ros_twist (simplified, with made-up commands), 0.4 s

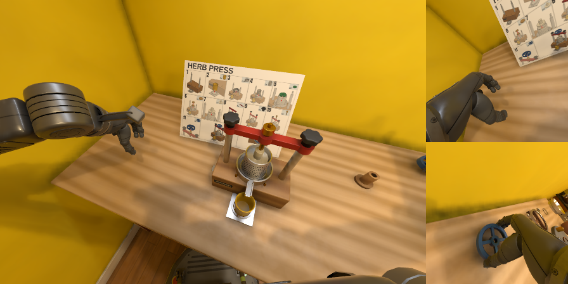R 321 -835 30, 0 0 -100, 18 -98 0, 84, tips 15 -2 126, 23 98 126, 6 97 126, -10 40 59, -21 40 54. L 419 200 144, 0 1 -100, -100 0 0, 52, tips 15 -13 125, 24 -80 126, 7 -80 125, -10 -40 66, -22 -40 60. Base. Head -5 45. Camera 104 -9 488, 65 -6 -76, -8 -100 0

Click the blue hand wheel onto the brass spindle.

right_twist: {linear: {x: -0.001, y: 0.000, z: 0.072}, angular: {x: 0.00, y: 0.00, z: 0.00}}
right_gripper: {position: 0.069}
right_thumb: {thumb_x: 0.000, thumb_y: 0.000, thumb_z: 0.000}
right_index: {index_x: 0.000, index_y: 0.000, index_z: 0.000}
right_middle: {middle_x: 0.000, middle_y: 0.000, middle_z: 0.000}
right_ring: {ring_x: -0.002, ring_y: 0.004, ring_z: -0.005}
right_little: {little_x: -0.003, little_y: 0.002, little_z: -0.007}
left_twist: {linear: {x: 0.000, y: 0.000, z: 0.000}, angular: {x: 0.00, y: 0.00, z: 0.00}}
left_gripper: {position: 0.052}
left_thumb: {thumb_x: 0.000, thumb_y: 0.000, thumb_z: 0.000}
left_index: {index_x: 0.000, index_y: 0.000, index_z: 0.000}
left_middle: {middle_x: 0.000, middle_y: 0.000, middle_z: 0.000}
left_ring: {ring_x: 0.000, ring_y: 0.000, ring_z: 0.000}
left_little: {little_x: 0.000, little_y: 0.000, little_z: 0.000}
cmd_vel: {linear: {x: 0.000, y: 0.000}, angular: {z: 0.000}}
head: {pan: 0.00, tilt: 0.00}
